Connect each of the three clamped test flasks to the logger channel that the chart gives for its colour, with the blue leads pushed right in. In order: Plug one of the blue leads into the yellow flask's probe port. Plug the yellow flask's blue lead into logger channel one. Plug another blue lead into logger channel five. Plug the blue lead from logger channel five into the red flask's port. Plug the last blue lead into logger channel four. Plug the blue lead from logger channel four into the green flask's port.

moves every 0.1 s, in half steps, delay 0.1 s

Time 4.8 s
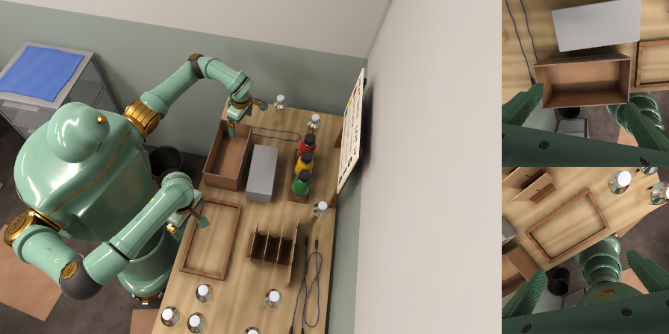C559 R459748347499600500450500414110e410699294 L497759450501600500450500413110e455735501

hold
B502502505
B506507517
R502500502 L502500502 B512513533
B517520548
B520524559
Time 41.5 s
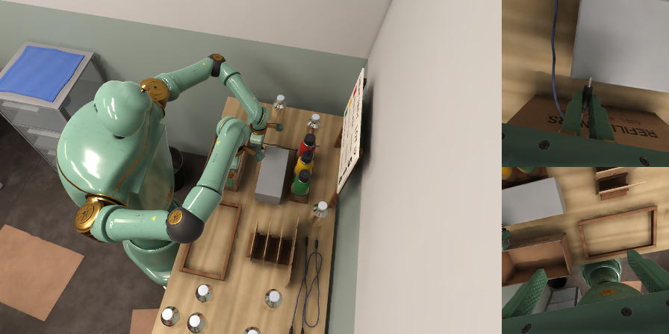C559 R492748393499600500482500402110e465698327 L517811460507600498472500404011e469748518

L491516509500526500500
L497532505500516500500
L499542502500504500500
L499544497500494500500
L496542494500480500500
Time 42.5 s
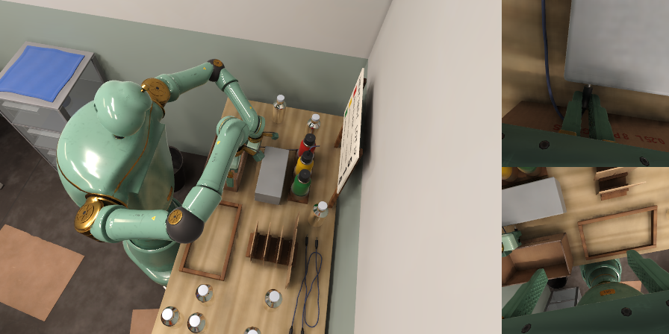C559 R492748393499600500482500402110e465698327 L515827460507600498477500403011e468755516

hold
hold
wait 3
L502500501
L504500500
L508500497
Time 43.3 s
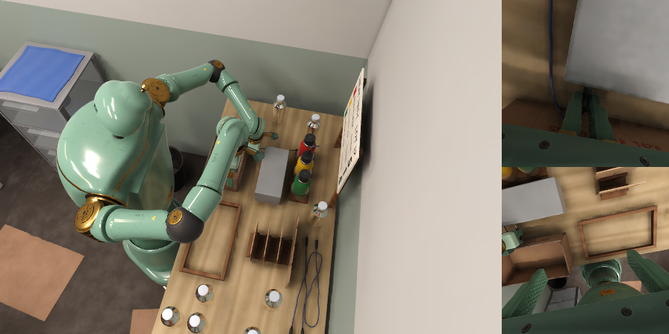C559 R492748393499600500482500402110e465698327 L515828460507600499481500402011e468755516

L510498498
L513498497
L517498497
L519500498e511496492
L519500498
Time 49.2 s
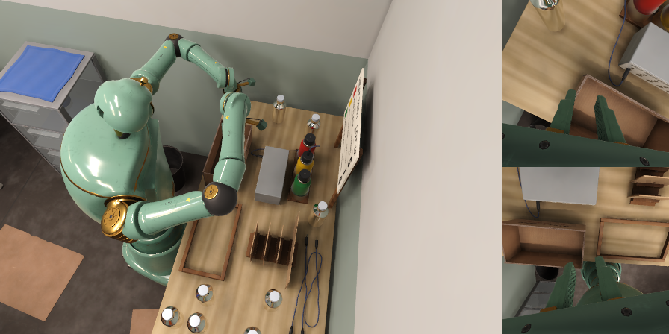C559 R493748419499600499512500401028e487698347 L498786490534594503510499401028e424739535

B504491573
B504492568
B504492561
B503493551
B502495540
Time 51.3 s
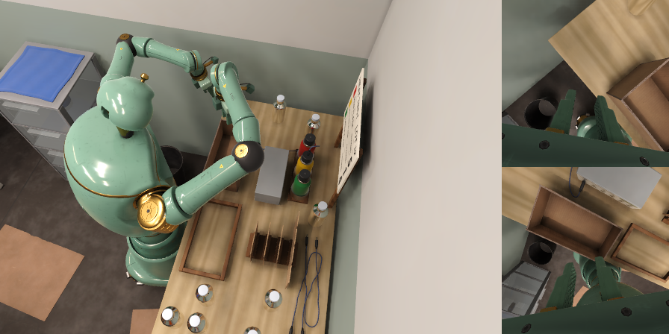C559 R484748446499600499545500411028e503698377 L464785516531594514544499410028e380739533

E342495
E347495
E363496
E387497
E418497
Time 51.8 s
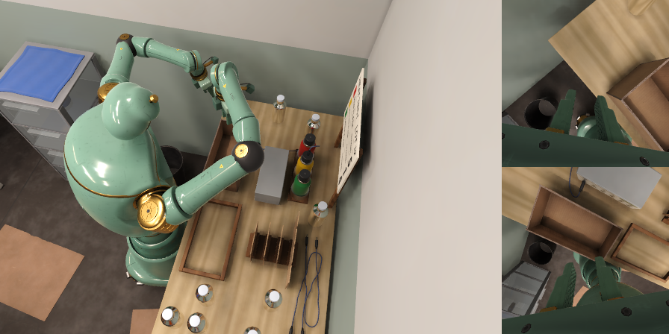C559 R484748446499600499545500411028e503698377 L464785516531594514544499410028e380739533

hold
hold
hold
hold
hold
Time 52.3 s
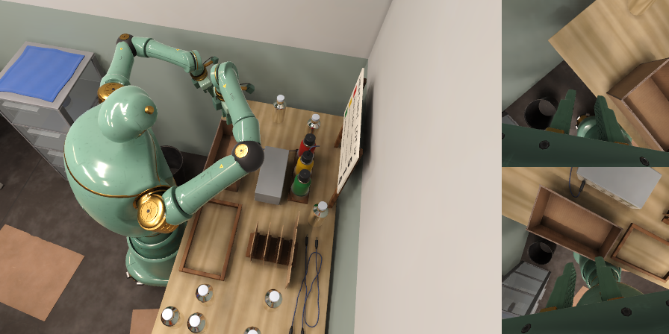C559 R484748446499600499545500411028e503698377 L464785516531594514544499410028e380739533

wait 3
R497500499501502502500
R494500500502504506500
R490502501504508511500e507506489
R486504502508514518500e510508486
R482504502510520526500e515512481
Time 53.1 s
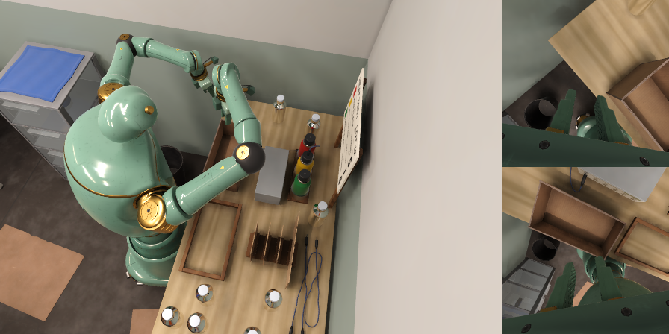C559 R483748447493600501541504409028e504699376 L464786516531594514544499410028e380739533

R478500503510526532500e520518471
R473496507511532541500e522524470
R469490510511540549500e523528467
R468482512509546556500e523528461
R471468513507552563500e524530455
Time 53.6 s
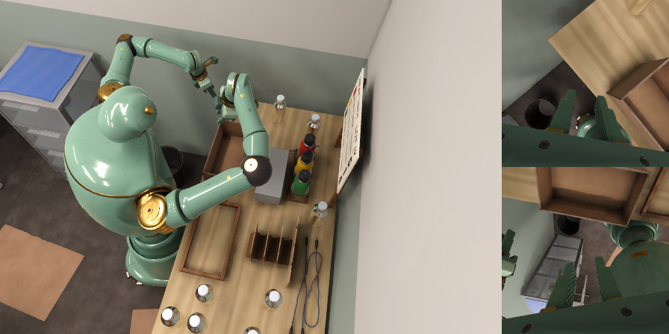C559 R476747449462591517507522403028e509704369 L464786516531594514544499410028e380739533

R478456515504558572500e524540450
R490446520501564582500e524542444
R507434523497568589500e521542439
R528424523491572597500e518546438
R553420521485572605500e514550433
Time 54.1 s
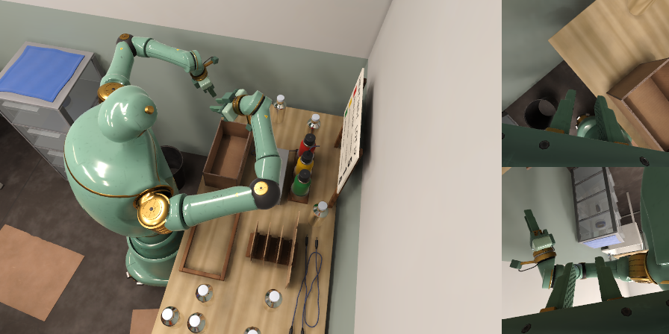C559 R474734454430550551442502418028e515713356 L464785516531594514544499410028e380739533

R583422518480572615500e510550432
R614432508478572622500e505546429
R637452497477570627500e500546427
R657476484477568633500e496548426
R673504469478566637500
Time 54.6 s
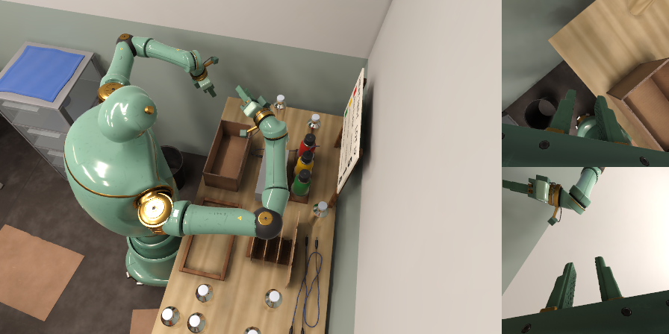C559 R502717457455496589450419471028e517725338 L464785516531594514544499410028e380739533

R672536452479562634500
R668564434482560636500
R651590419485558633500
R629610409488556628500
R605624400488556621500
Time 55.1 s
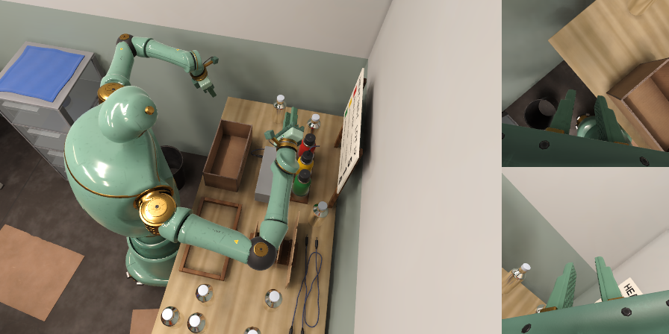C559 R544733441520497598556418487028e512735319 L464785516531594514544499410028e380739533

R577632392490556616500
R549632390492552607500
R526624395493550597500
R506614400492546588500
R490602409491542578500e474506464
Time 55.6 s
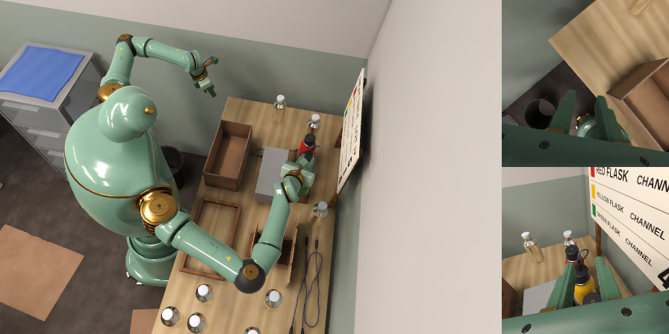C559 R559766413546540579588495452028e505739305 L464785516531594514544499410028e380739533

R481586420491538566500e476510470
R476570430492532555500
R474554443494526546500
R475542455494520535500
R482528470495514525500
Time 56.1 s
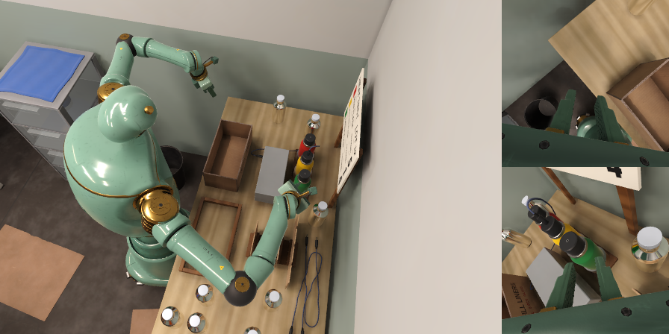C559 R554786394538568563561533428028e499740297 L464785516531594514544499410028e380739533

R490516482496508514500
hold
R499500498
R500498500500500500500
hold
R499498498
R500502487497504503500
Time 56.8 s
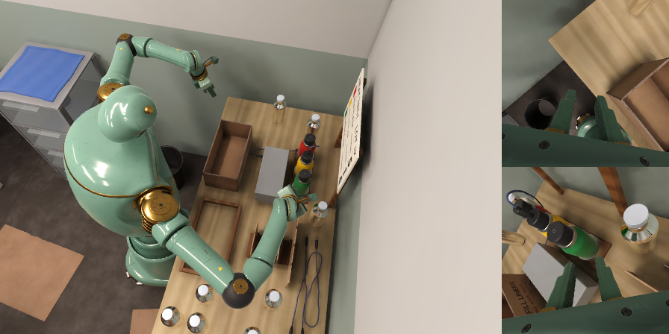C559 R552789391535572560554536424028e497739295 L464785516531594514544499410028e380739533

R502506474494508506500
R505510455490514509500
R505512437487518512500
R508514424484520516500
R510516417480522517500
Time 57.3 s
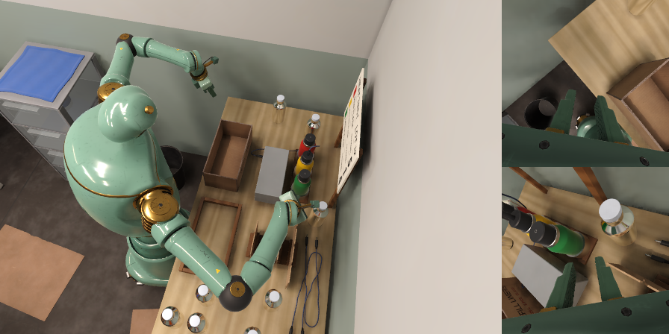C559 R553791382535578551544534417028e495738293 L464785516531594514544499410028e380739533

R509518415481524519500
R508518413479524521500
R508518412479522521500
R507518410479522521500
R507518410481522521500
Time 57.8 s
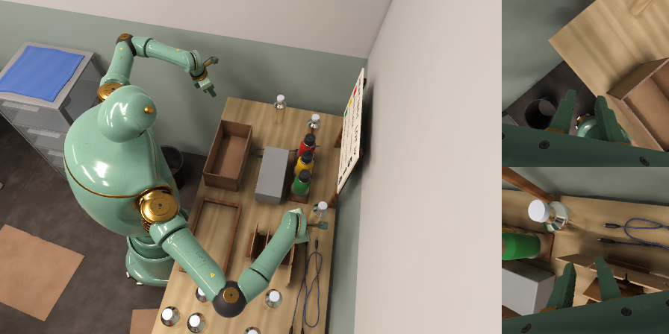C559 R555796359529591529521524405028e492736289 L464785516531594514544499410028e380739533

R505516410482522522500
R505516410481520525500
R506516412481520525500
R506516418484518522500
R504514427485514519500
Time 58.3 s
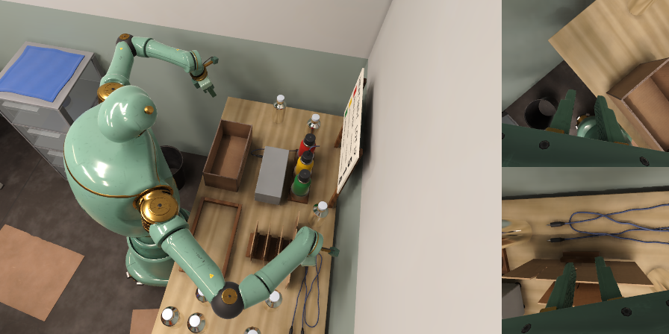C559 R557800335512599509498510400028e491736289 L464785516531594514544499410028e380739533

R502510445488510516500
R501506464493508511500
R501502483
R500500492498502501500
R499498498498500501500
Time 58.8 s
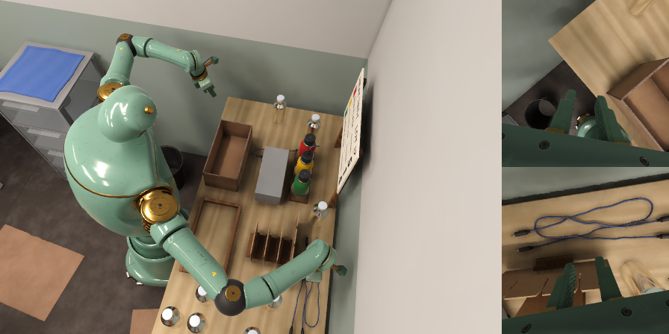C559 R558803322500600501488501401028e493737290 L464785516531594514544499410028e380739533

hold
hold
R501502504500494500500
R503506510500488500500
R505510517498480501500
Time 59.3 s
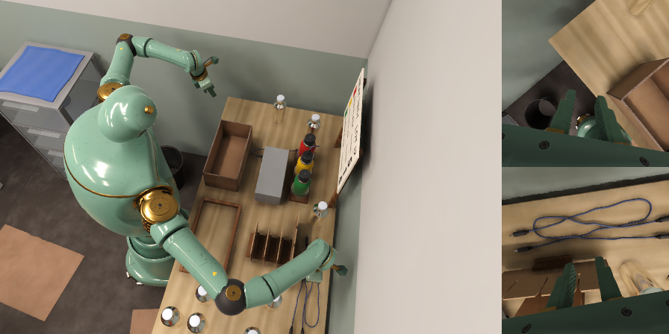C559 R558803322500600500490500401028e493737291 L464785516531594514544499410028e380739533

R510514524497472499500
R511516528497466499500
R511518528497464499500
R512518530496464499500e520504523
R512518530496464499500e520502523
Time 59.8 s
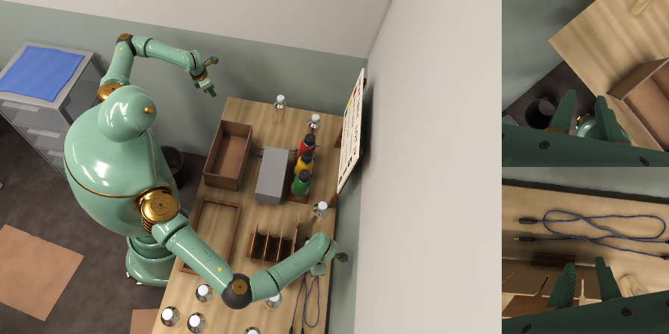C559 R560807329500600498516498401028e497739295 L464785516531594514544499410028e380739533

R513516529497462499500
R513518529497462499500
R513518529497464499500
R511520528497464499500
R511520528497464497500
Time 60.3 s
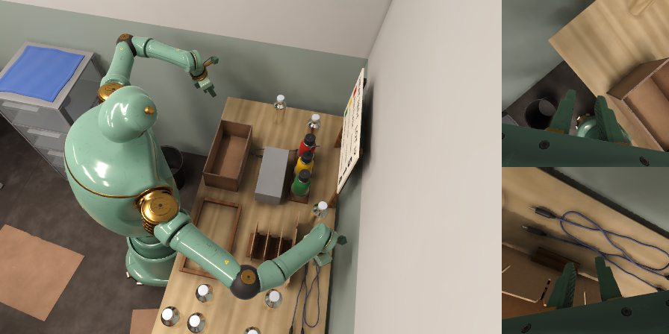C559 R564812337502600496548495413028e503741302 L464785516531594514544499410028e380739533

R513518529497464497500
R513518527497464497500
R512520530499464498500
R512520530499462496500
R511520528499464496500
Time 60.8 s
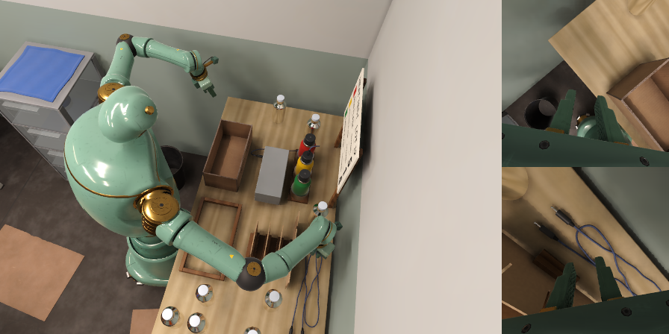C559 R567818344505600495575493434028e506745308 L464785516531594514544499410028e380739533

R513522527499464496500
R513522527499464496500
R511522528499464496500
R511520528499464496500
R510520526499466496500
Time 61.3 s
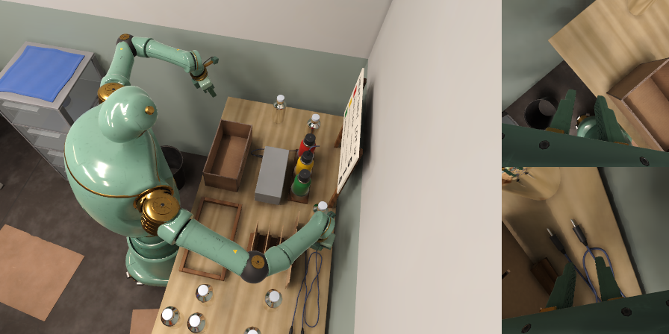C559 R571824352510599497592490463028e508749314 L464785516531594514544499410028e380739533

R509520522499470498500
R507514515499478498500
R504508511499486498500
hold
hold
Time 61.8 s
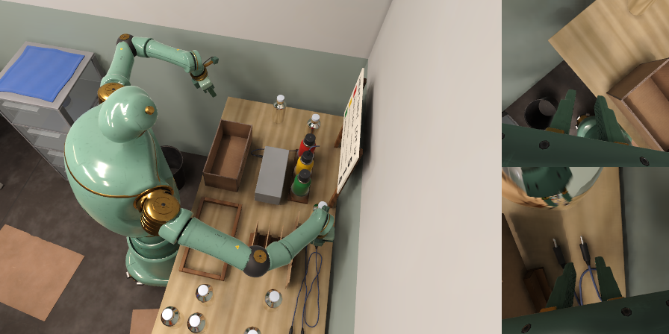C559 R573828357512599498598488486028e510752319 L464785516531594514544499410028e380739533

hold
hold
R502516499500500500496
R506532498500498500500
R506536500
R504530501
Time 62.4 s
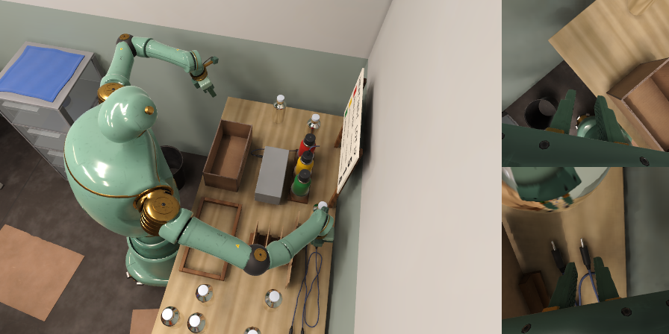C559 R574832357512599498598488488024e510754320 L464785516531594514544499410028e380739533

R501520502
R499510498
R499506498
R500504500
R500504500
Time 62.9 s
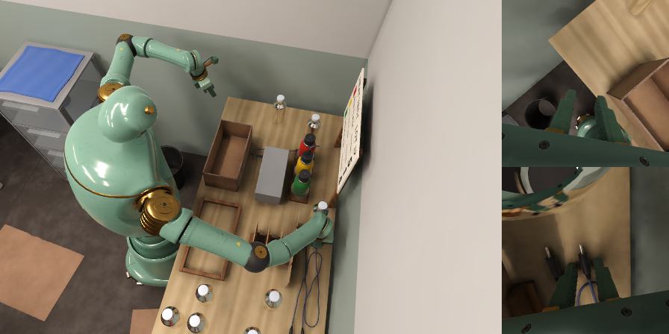C559 R574837357512599498598488488024e510757323 L464785516531594514544499410028e380739533

R500504500
hold
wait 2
R500500500
R499498498
hold
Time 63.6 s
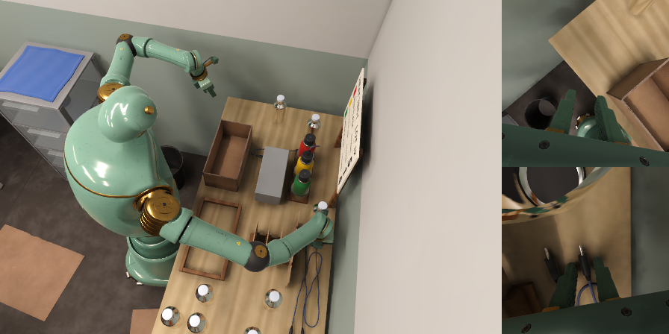C559 R574837357512599498599488488024e510757323 L464785516531594514544499410028e380739533

hold
hold
R498498501502500499476
hold
hold
hold
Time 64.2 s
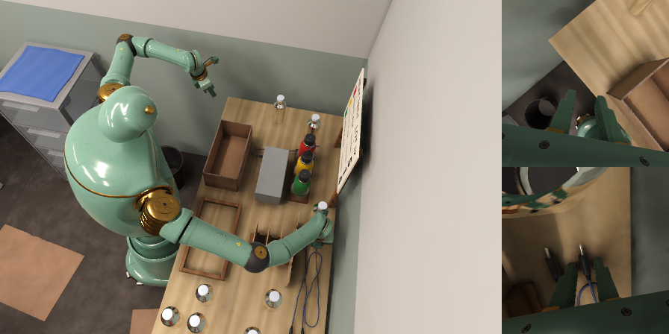C559 R574837357512599499598488488024e510757322 L464785516531594514544499410028e380739533

hold
hold
hold
R500500500
R501486497504504499500
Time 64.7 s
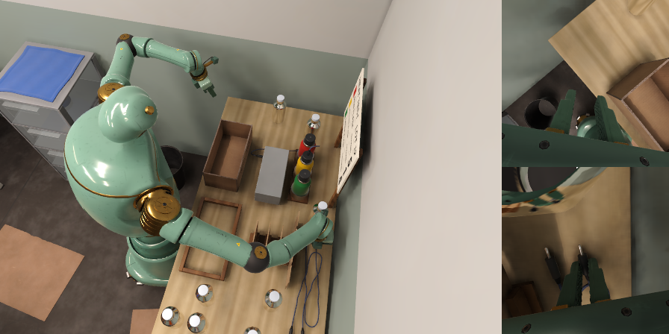C559 R574837357512599499598488488011e510757322 L464785516531594514544499410028e380739533

R503464495512510498500
R501440496518510498500e491468457
R494422502520506496500e491460451
R492408502517502495500
R494400494513502494500
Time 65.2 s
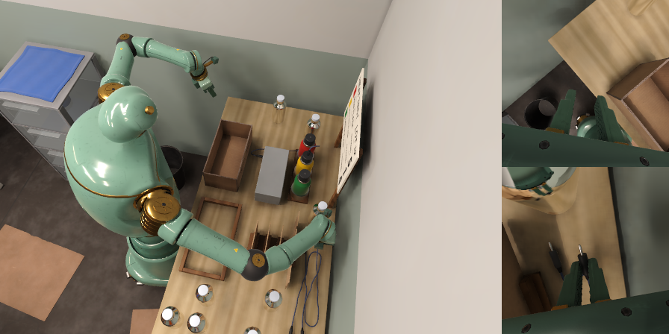C559 R574826357515598509597487480011e508751314 L465785516531594514544499410028e380739533

R495394483511504494500
R494392475511504494500
R496392468509506495500
R496392461509510495500
R493392458509510495500
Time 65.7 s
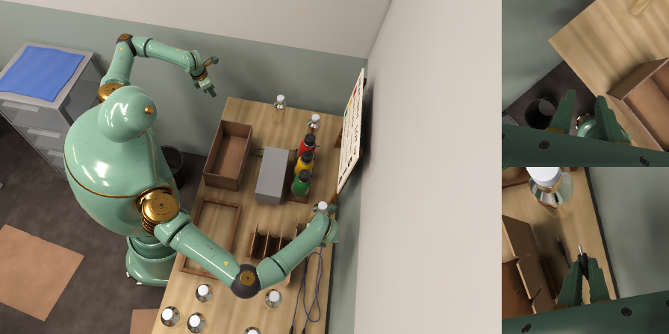C559 R573798352521596518595483475011e502741301 L464785516531594514544499410028e380739533

R493392458508508493500
R495392464510508493500
R497390470510510493500
R497386476512508492500
R498384480513508489500
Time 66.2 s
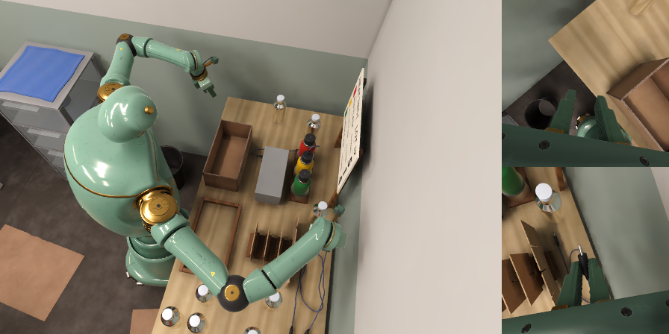C559 R572770342530592524592480465011e495733292 L464785516531594514544499410028e380739533

R499386484515508487500
R500388487515506487500
R499394490515506489500
R498404492515506489500e497478499
R498420492514506491500
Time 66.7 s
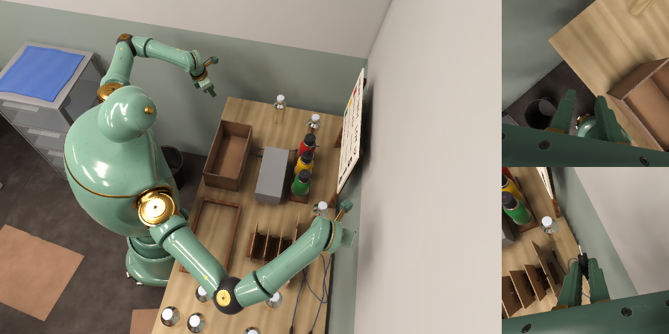C559 R572740338541585534587476456011e493728290 L464785516531594514544499410028e380739533

R498436492513506496500
R499462496510506499500
R500482500
hold
hold
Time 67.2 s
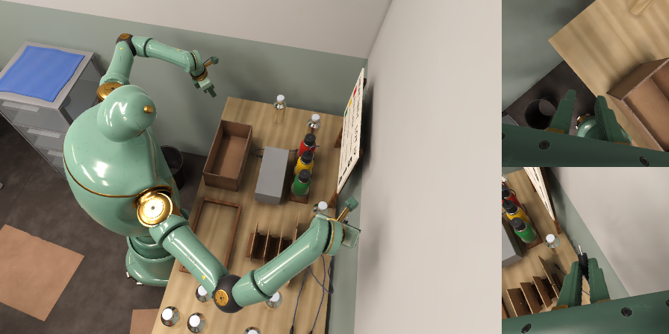C559 R572726337546579540583477450011e493725291 L465786516530594514544499410028e380738533

hold
hold
hold
hold
hold
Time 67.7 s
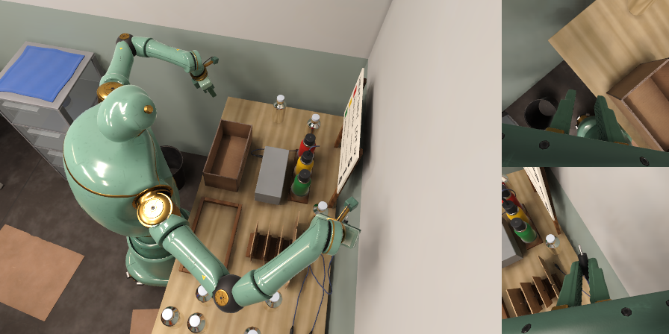C559 R572726337546579540583477450011e493725291 L464785516531594514544499410028e380738533

hold
hold
hold
hold
hold
R499480503501500496500
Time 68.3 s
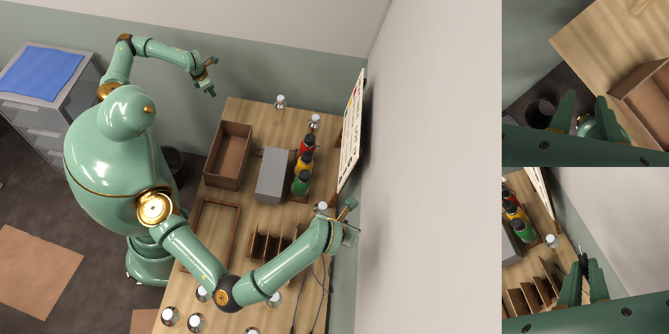C559 R572726337546579540583477450011e493725291 L464785516531594514544499410028e380738533

R495456506504500492500
R494430508507500487500
R492412509509502482500
R490396509512502477500
R489388512511500476500
